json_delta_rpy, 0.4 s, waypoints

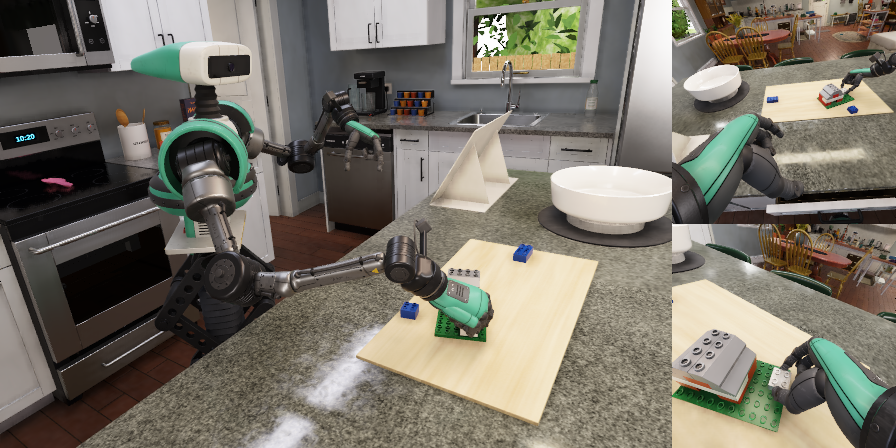R 518 -546 958, 20 38 -90, 89 -46 0, 13, tips 15 29 124, 16 68 125, 7 45 63, -10 43 56, -22 41 51. L 418 -38 1148, -21 -44 -87, -90 44 -1, 51, tips 15 -2 124, 15 -92 125, 6 -43 74, -10 -40 66, -21 -39 60. Base. Camera 212 -1261 1468, 9 93 -36, 99 -12 -7

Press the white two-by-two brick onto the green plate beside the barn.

{"right": {"position": {"x": 1.3, "y": 1.2, "z": -17.7}, "rotation": {"roll": 0.9, "pitch": 1.9, "yaw": 0.6}, "grip": 0.00, "thumb": {"thumb_x": 6.3, "thumb_y": 39.7, "thumb_z": -19.4}, "index": {"index_x": 6.3, "index_y": -41.7, "index_z": -22.0}, "middle": {"middle_x": 0.0, "middle_y": -0.3, "middle_z": -0.1}, "ring": {"ring_x": -0.3, "ring_y": -0.5, "ring_z": 0.1}, "little": {"little_x": 0.7, "little_y": -0.1, "little_z": 0.1}}, "left": {"position": {"x": 1.0, "y": -0.8, "z": -0.5}, "rotation": {"roll": 0.0, "pitch": 0.1, "yaw": 0.0}, "thumb": {"thumb_x": 0.0, "thumb_y": -0.3, "thumb_z": 0.0}, "index": {"index_x": -0.3, "index_y": 0.9, "index_z": -0.4}, "middle": {"middle_x": 0.0, "middle_y": -0.5, "middle_z": -0.8}, "ring": {"ring_x": 0.0, "ring_y": -0.6, "ring_z": 0.6}, "little": {"little_x": 0.3, "little_y": 0.0, "little_z": 0.1}}, "base": {"forward": 0.0, "left": 0.1, "turn_left": 0.0}}
